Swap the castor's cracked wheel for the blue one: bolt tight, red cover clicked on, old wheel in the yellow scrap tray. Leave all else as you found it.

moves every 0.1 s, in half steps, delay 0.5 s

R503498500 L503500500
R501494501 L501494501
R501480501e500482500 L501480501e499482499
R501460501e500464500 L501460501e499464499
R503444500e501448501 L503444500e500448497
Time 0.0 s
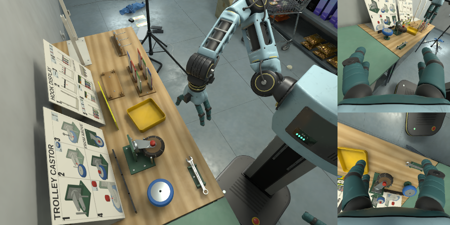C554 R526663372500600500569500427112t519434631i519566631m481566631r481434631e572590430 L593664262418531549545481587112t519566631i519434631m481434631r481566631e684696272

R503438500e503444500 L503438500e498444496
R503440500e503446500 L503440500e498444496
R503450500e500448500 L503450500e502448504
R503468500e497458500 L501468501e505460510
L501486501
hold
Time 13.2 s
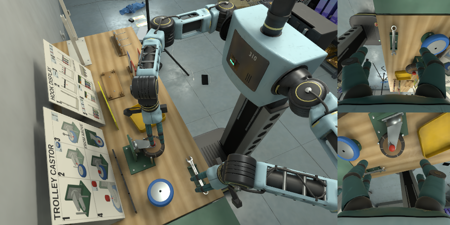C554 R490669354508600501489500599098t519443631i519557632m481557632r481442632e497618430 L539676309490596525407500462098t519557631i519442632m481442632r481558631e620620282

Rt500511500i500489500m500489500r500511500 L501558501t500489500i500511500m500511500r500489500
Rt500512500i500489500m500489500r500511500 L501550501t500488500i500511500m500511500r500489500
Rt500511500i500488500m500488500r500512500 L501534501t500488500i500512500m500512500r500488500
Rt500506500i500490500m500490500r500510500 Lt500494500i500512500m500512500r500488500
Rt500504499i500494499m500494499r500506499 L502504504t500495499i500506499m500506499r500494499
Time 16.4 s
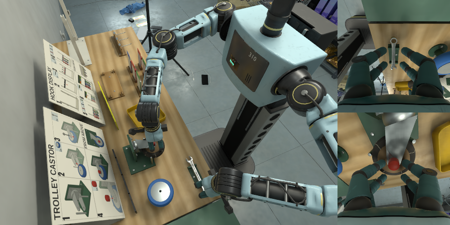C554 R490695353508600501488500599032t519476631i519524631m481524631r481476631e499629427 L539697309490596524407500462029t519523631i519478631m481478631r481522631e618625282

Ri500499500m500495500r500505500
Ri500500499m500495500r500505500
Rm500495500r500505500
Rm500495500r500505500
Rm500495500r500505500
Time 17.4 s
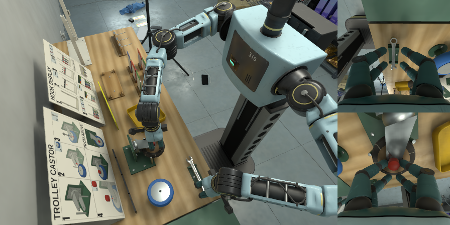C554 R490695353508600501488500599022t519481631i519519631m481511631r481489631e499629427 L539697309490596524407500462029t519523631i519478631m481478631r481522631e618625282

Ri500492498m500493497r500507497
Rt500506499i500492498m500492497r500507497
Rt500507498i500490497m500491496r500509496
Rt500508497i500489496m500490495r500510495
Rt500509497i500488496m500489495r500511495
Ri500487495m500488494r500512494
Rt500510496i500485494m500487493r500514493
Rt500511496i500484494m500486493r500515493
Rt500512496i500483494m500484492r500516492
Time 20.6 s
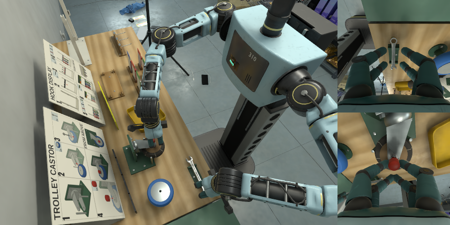C554 R490688353508600501488500599016t519485630i519517630m481505630r481495630e498625428 L539697309490596524407500462029t519523631i519478631m481478631r481522631e618625282

R515498514500492500500t500521490i500467481m500470479r500530479
R531498526500484500500t500518492i500471484m500474482r500526482 Lt500494500i500506500m500506500r500494500
R549498542500472500500t500516493i500474487m500476485r500524485 Lt500496499i500503499m500503499r500497499
R565498554500464500500t500515494i500476488m500478487r500522487 Lt500495498i500509497m500509497r500491497
R574498562500458500500t500514495i500478490m500480488r500520488e481496550 Lt500495500i500505500m500505500r500495500
R578500563500456500500t500513495i500479490m500481489r500519489e484496547 L501502501t500497501
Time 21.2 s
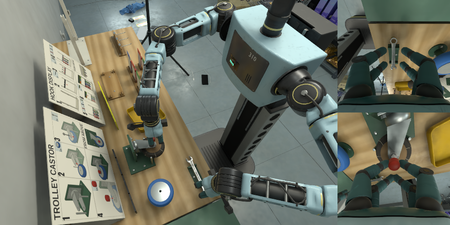C554 R491686353508600501487500599016t519485630i519517630m481505630r481495630e498625428 L539697309490596524407500462029t519523631i519478631m481478631r481522631e618625282

R575506560500454500500i500480491m500482490r500518490e488498540 L503518500t500498501i500502501m500502501r500498501
R570514556500454500500t500512495e492504533 L503536497500498500500t500496501i500504501m500504501r500497501
R557530547501454499500t500512496i500481492r500517491 L504550496t500497499i500505499m500505499r500495499
R543546536501454499500m500483491 L504556496t500492497i500512495m500512495r500488495
R528566523501454499500 L506554497t500497499i500504499m500504499r500497499
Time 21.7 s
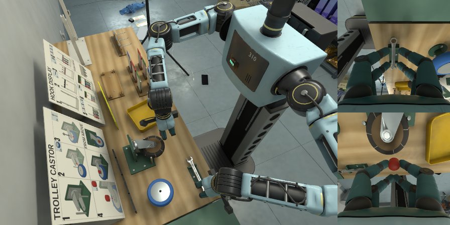C554 R503686363507600503463500593016t519484630i519517630m481505630r481495630e494625438 L539697309490596524407500462014t519515631i519485631m481485631r481515631e618625282

R515582514501454499500 L501546499t500494498i500508497m500508497r500492497
R507590507501456499500 L500534506t500501501i500499501m500500501r500500501
R503590503501458499500 L498522511t500502502i500495502m500496502r500504502
R502578504500466500500 L494510519
R500560503499476499500e508522491 L493504523
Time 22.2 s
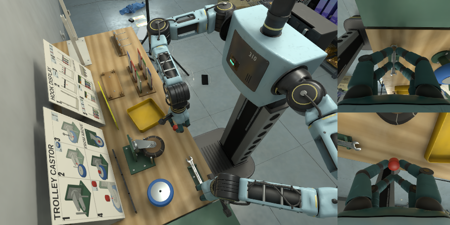C554 R514693372505600505434500575017t519484631i519517630m481505630r481495630e493627443 L540707308490596525408500461000t519509629i519494629m481493629r481507629e616628282

R502544504497486500500 L491500524e486504498
R500534503t500509497i500486495m500487494r500513494 L493498523t500506499i500494500m500494500r500506500
R500522503t500503499i500495498m500496498r500504498 L495498517t500512499i500488500m500488500r500512500
Rt500499500i500501500m500501500r500499500 Lt500511500
Rt500497500i500503500m500503500r500497500
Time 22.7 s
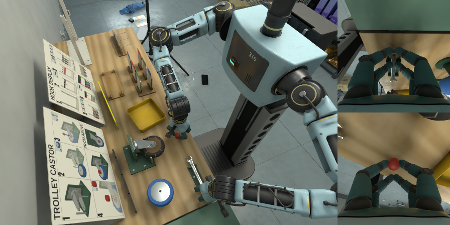C554 R515711372505600507416500554017t519484631i519517630m481505630r481495630e496635440 L539712310490596524408500461005t519511631i519490631m481490631r481510631e614631282

Rt500495500i500505500m500505500r500495500
Rt500489500i500511500m500516500r500484500
Rt500493500i500508500m500516500r500484500 Lm500499500
Rt500497500i500502500m500513500r500487500
Rt500501500
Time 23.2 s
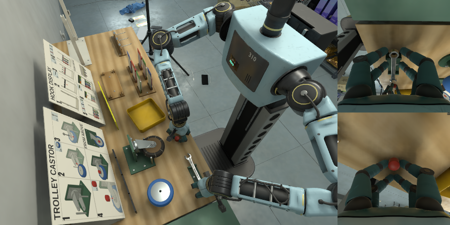C554 R515716373504600507414500552021t519482631i519519631m481507631r481493631e496637440 L538712313490596524408500461027t519522631i519479631m481479631r481521631e613631282

hold
hold
hold
R501494501 L500498503
R501474501 L496498510
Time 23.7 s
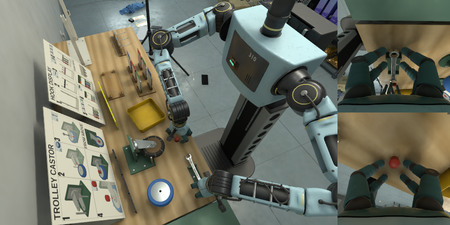C554 R515716373504600507414500552035t519475631i519525631m481525631r481475631e496637440 L538712313490596524408500461029t519523631i519478631m481478631r481523631e613631282

R501450501 L494498516497500500500
R500420503 L495500517490500496500
R500402503e488452508 L496502516480500492500
R500390503500498500500e486444512 L498504511471500487500
R493394502497496500500 L498504509467500486500
R480416501487488502500 L498502509470500489500
R465444500478480504500 L499502507476500491500
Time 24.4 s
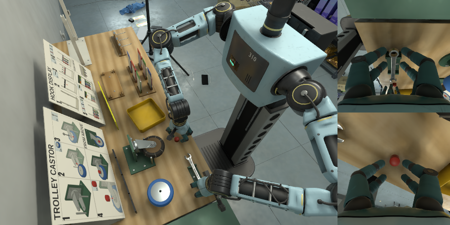C554 R515711372504600506414500552034t519475631i519525631m481525631r481475631e495634441 L537712314490597524408500461029t519523631i519478631m481478631r481523631e611632282

R453472501471474506500
R448488501466472507500
R446496500464470507500
R446498500464470507500
R443498500464470507500
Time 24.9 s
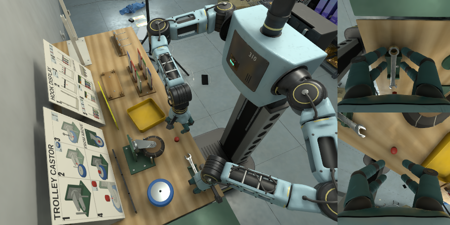C554 R512690372503600500412503547034t519475631i519525631m481525631r481475631e492625446 L536713315499600503408500461029t519523631i519478631m481478631r481523631e604637283

R443500500464470507500
R443500500464470507500
R443500500464470507500e510514558
R443500500462470509500e511514553
R443500500462470509500
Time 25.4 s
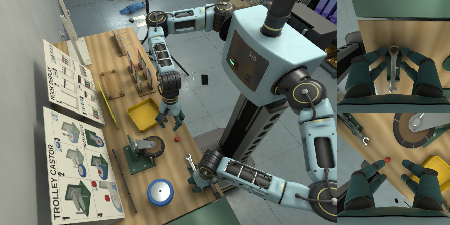C554 R502688371501598478404507528034t519475631i519525631m481525631r481475631e491626460 L536713316500600500408500461029t519523631i519478631m481478631r481523631e603637283

R446500500464470507500
R446500500465472506500
R455500499469476507500
R465502500476482505500
R477500501485488505500
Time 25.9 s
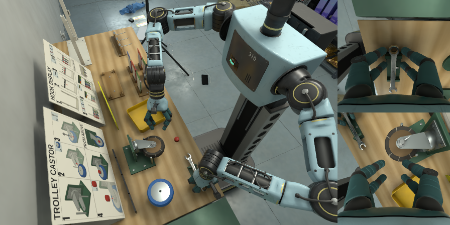C554 R490688370504589454400506503034t519475631i519525631m481525631r481475631e493630472 L536713316500600500408500461029t519523631i519478631m481478631r481523631e603637283

hold
L501498501
hold
hold
hold
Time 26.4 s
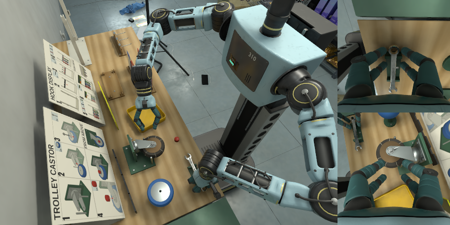C554 R480688369511577437401501484034t519475631i519525631m481525631r481475631e495634477 L536713316500600500408500461029t519523631i519478631m481478631r481523631e603637283

hold
R503498500
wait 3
Lt500495500i500504500m500505500r500495500
hold
Lt500495500i500504500m500505500r500495500
Lt500495500i500504500m500505500r500495500
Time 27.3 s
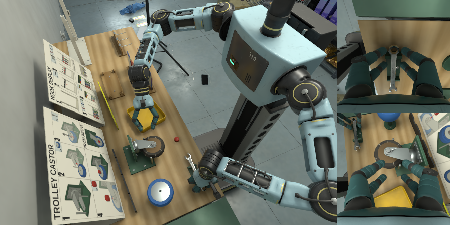C554 R479688369511576435401500483034t519475631i519525631m481525631r481475631e496635477 L536713316500600500408500461029t519523631i519478631m481478631r481523631e603637283

Lt500495500i500504500m500505500r500495500
Lt500495500i500504500m500505500r500495500
Lt500500499i500499500m500505500r500495500
Lt500500499m500500499r500495500
Lt500498500i500501500m500501500r500499500
Lt500494498i500508497m500507497r500495497
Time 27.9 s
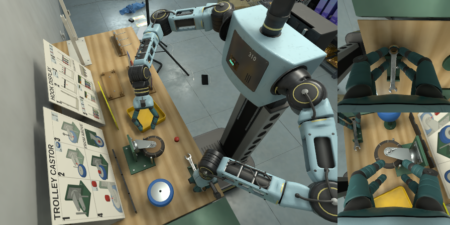C554 R479688369511576435402500483034t519475631i519525631m481525631r481475631e496635477 L536713316500600500408500461018t519516631i519482631m481484631r481516631e603637283

Lt500490496i500514495m500514494r500488494
Lt500488495i500518493m500518492r500484492
hold
Lt500490496r500486494
hold
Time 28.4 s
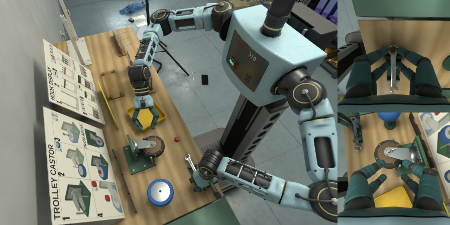C554 R479688369511576435401500483034t519475631i519525631m481525631r481475631e496635477 L536713316500600500408500461016t519514631i519482631m481486631r481512631e603637283

hold
L501498501
L501490501
L501478501
L501460501
L501444501
L500428503
L500418503
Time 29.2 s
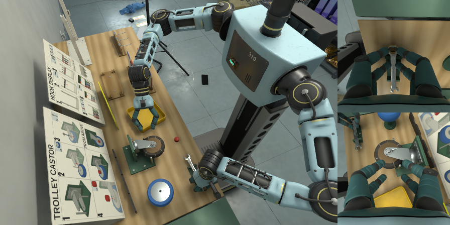C554 R479688369511576435401500483034t519475631i519525631m481525631r481475631e496635477 L536713316500600500408500461014t519513630i519483631m481487631r481511630e603637283

L501420501
L501430501
L501454501
L501476501
hold
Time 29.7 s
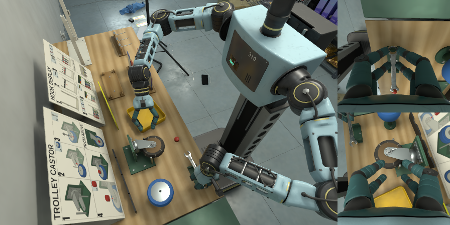C554 R479688369511576435402500483034t519475631i519525631m481525631r481475631e496635477 L536701316499600500408500461014t519513630i519483631m481487631r481511630e604633282

hold
L501498501
hold
L487498505500496500500
L464500507500488500500
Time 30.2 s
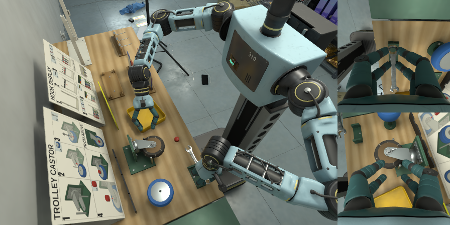C554 R479688369511576435402500483034t519475631i519525631m481525631r481475631e496635477 L536692316500600500408500461013t519513630i519483631m481487631r481511630e605631281

L433502511500478500500
R501500501 L402502516501468501500
L396504522501468501500
L409506525500474503500
L430508529500484503500
L448510531
L464508527
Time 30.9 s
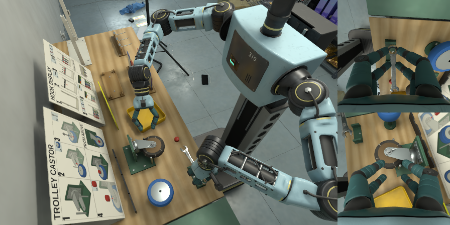C554 R479688369511576435401500483034t519475631i519525631m481525631r481475631e496635477 L527692317500600501412500452013t519513630i519483631m481487631r481511630e595635283

hold
L493502507
hold
hold
hold
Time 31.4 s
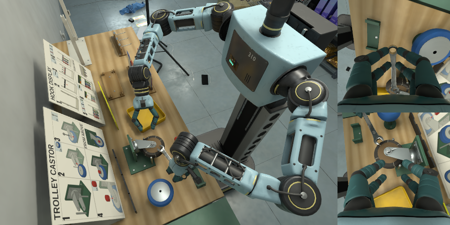C554 R479688369511576435401500483034t519475631i519525631m481525631r481475631e496635477 L512694322500600501419501442013t519513630i519483631m481487631r481511630e581640288

hold
hold
hold
L503498500
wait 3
L500498503
L499498504i500518493r500487495
L496498507501498501500
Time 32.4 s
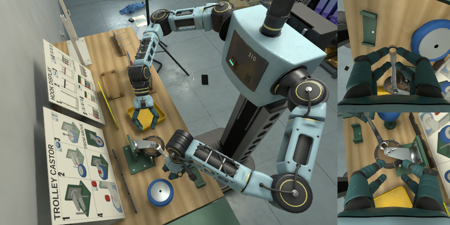C554 R479688369511576435402500483034t519475631i519525631m481525631r481475631e496635477 L510695323499600501419500442013t519513630i519483631m481487631r481511630e580640289

L493498510
L489500512
L486500512
L484498515
L485498513
L489498512
hold
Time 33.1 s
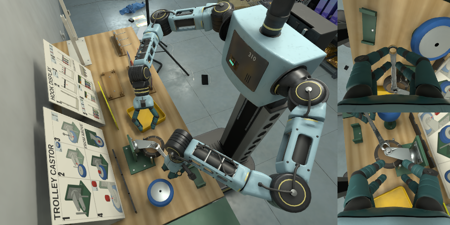C554 R479688369511576435401500483034t519475631i519525631m481525631r481475631e496635477 L509695324499600501419500441013t519513630i519484631m481488631r481511631e578640289

hold
hold
hold
L508498510500490500500
L516498515500482500500
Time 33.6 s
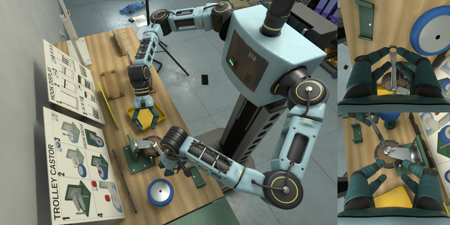C554 R479688369511576435402500483034t519475631i519525631m481525631r481475631e496635477 L506695326499600501419500441013t519513630i519484631m481488631r481511631e575641291

L521498522500476500500
L524498524499474501500
L527498530500470500500t500488495i500515493
L530498535501466501500i500513494m500515494
L530498541503462500500e501504501
L530498544503462500500
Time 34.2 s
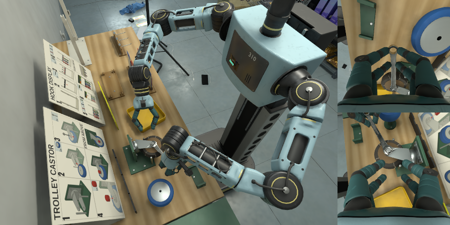C554 R479688368511576435402500483034t519475631i519525631m481525631r481475631e496635477 L508695328499600501424500435013t519514631i519485631m481488631r481512631e576642291

L526498546501462499500
L523498546501462499500
L519498544500462500500
L516498545501462501500
L513500545500462500500
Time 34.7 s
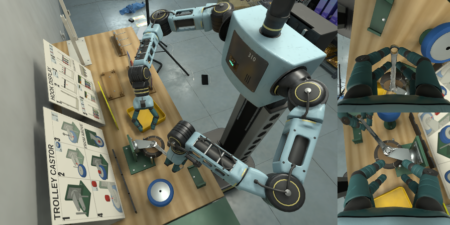C554 R479688368511576436401500483034t519475631i519525631m481525631r481475631e496635477 L513695333498600501442499419013t519515631i519486630m481488631r481512631e578642291

L510500545500462500500
L509498543500462500500
L506498544501462501500
L503498544501462501500
L501498544501462501500
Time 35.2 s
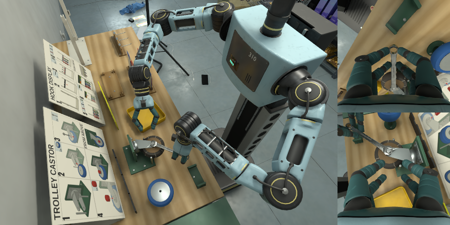C554 R479688369511576435402500483034t519475631i519525631m481525631r481475631e496635477 L517695341498600500463499407013t519514630i519485630m481488631r481512631e576645292

L499498543500462500500
L499498543500464500500
L506500532500474500500
L517498523
L528498517
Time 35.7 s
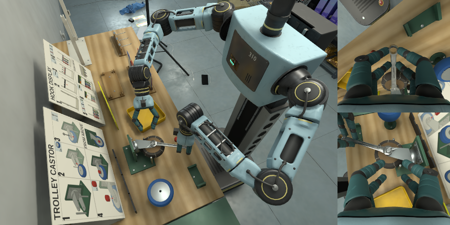C554 R479688369511576435402500483034t519475631i519525631m481525631r481475631e496635477 L519695351498600499492499400013t519514630i519484630m481488631r481512631e573649296

L537496515
L543492515i500516494m500516493r500486494
L543488515
L530492511
hold
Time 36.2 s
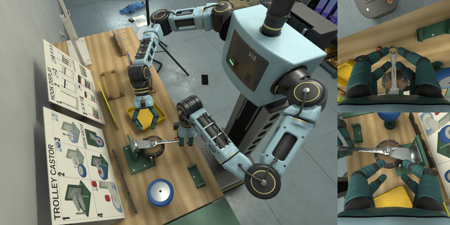C554 R479688369511575435401500483034t519475631i519525631m481525631r481475631e496635477 L520695357498600499509499400013t519513630i519484630m481488631r481512631e570651300

L507498501
hold
L503498500
hold
L503500497500504500500
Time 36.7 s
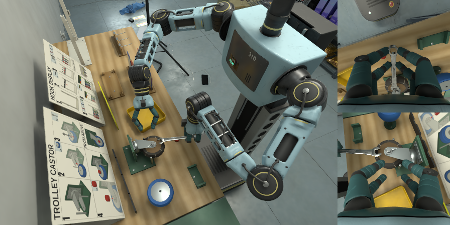C554 R479688369511575435402500483034t519475631i519525631m481525631r481475631e496635477 L527694360498600499509499400014t519513630i519484631m481488631r481512631e572652299

L505500488500512500500
L507502474500522500500
L510504463500532500500
R504498498501504499500t500504500i500496500m500496500r500504500 L511504453500540500500
R507498495506510497500 L512504449500544500500
R508498491510520495500t500504500i500496500m500496500 L513506447500544500500
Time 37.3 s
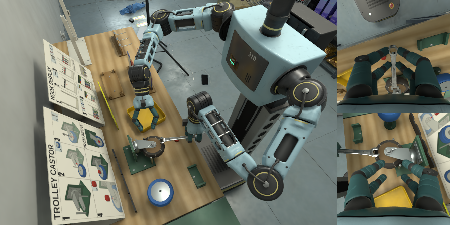C554 R479688369511575435402500483034t519475631i519525631m481525631r481475631e496635477 L528694359498600499507499400014t519513630i519484631m481488631r481512631e572652298

R511496488515528492500t500500501i500500501m500500501r500500501 L513506447500544500500
R512496487517534491500t500504499i500494499m500494499r500505499 L513506447500546500500
R514496485518538489500t500502500i500498500m500498500r500502500 L512504446499546501500
R515498484521540489500t500505498i500493498m500493498r500507498e489480465 L513504447499546501500
R515496484521540489500t500499500i500501500m500501500r500499500e488480459 L513504447497544500500
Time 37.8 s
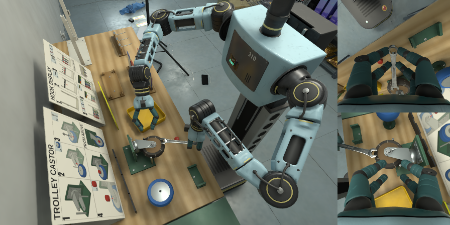C554 R480688368509577437401502488027t519479631i519522631m481522631r481478631e495634476 L530695350498600500479500402014t519513630i519484631m481488631r481512631e580648292

R515496484521540489500t500499501i500501501m500501501r500500501e490482455 L512506449499544499500m500516492
R515496484521540489500i500502501m500502501r500498501e491482454 L510506447499544499500
R514496485521540489500 L512506449500546500500
R514496485521540489500 L512506449500546500500
R514496485521538489500 L512506449500546500500
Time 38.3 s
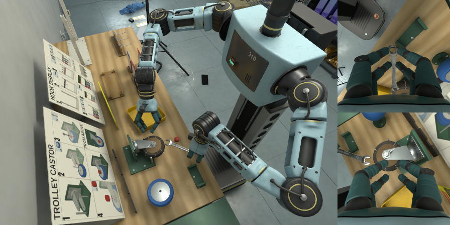C554 R482688365500585447402509515019t519482630i519517630m481517630r481483630e493630469 L532696339498600500448499415014t519513630i519484631m481488631r481512631e589642287

R514496485521538489500 L512504449500544500500
R515498484521538489500 L512504449500544500500
R514496485521540489500 L512506449499544501500
R514496485521540489500 L511522456499540501500
R514496485519540491500 L510546468500530500500
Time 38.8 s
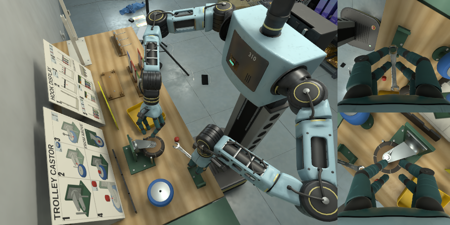C554 R484687362494592461411513545022t519481631i519519631m481519631r481481631e492627459 L534698327499600501423500436014t519513630i519484631m481488631r481512631e598637283

R514496485518540489500 L506562481499518499500
R512498484518540489500 L504560493
R512498484521538489500e516492438 L501548499
R514498485521538489500e517490437 L503536503
R512496487521538489500 L501524501
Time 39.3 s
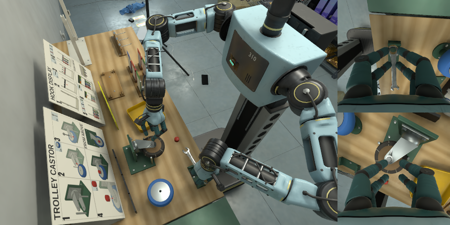C554 R487687359493597478429511570022t519481631i519519631m481519631r481481631e492626447 L536702317499600501407500462014t519513630i519484631m481488631r481512631e604634282

R512496487519538491500
R511502488517534491500
R510516492511524494500
R506520497506514497500 Lt500495498i500508497m500509496r500492497
Lt500499500i500501500m500500501r500501500
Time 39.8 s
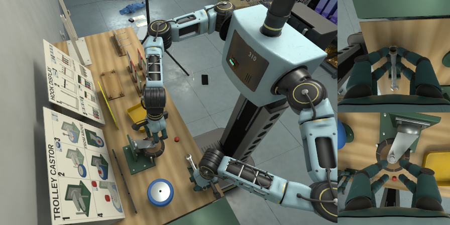C554 R489687355497600494453504588022t519481631i519519631m481519631r481481631e495624435 L537712316500600501406500465013t519513630i519484631m481488631r481512631e603637283

R500506503 Lt500502500i500498500m500498500r500502500
Lt500504500i500496500m500496500r500504500
Lt500508500i500492500m500490499r500511500
Lt500508501
Lt500505500i500498500r500507500
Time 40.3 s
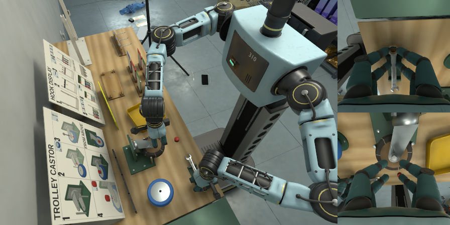C554 R491689353501600503468498595022t519481631i519519631m481519631r481481631e498626428 L537713316500600501406500465015t519514630i519483631m481487631r481512631e603638283

Lt500502500m500497500
hold
hold
hold
hold
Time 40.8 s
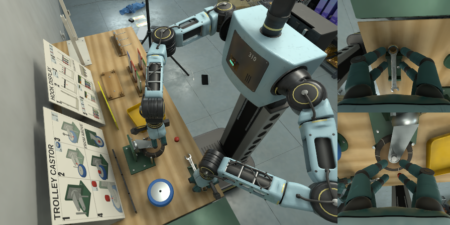C554 R491690353501600502468498595022t519481631i519519631m481519631r481481631e498626428 L537713316500600501406500465031t519523631i519476631m481477631r481523631e603638283

hold
L502500504
hold
hold
L500498503
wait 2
R500508503500498500500
R500518503
R499524504501496499500
R500524506t500506500i500495500m500495500r500504500
R500518506
Rt500506499i500495500r500504500
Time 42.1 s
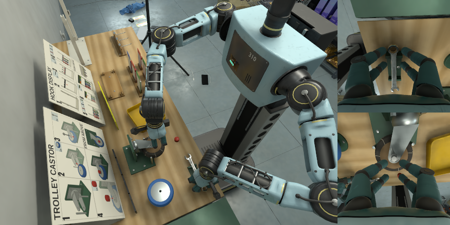C554 R491690353501600502468498595022t519481631i519519631m481519631r481481631e498626428 L537713316500600501406500465030t519523631i519477631m481477631r481523631e603638283

Rt500505499i500495500m500495500r500504500
Rt500501500i500496500m500496500r500504500
Ri500499500m500499500r500501500
Rt500505498i500494497m500496498r500504498
R501500501t500508496i500489495m500492496r500508496
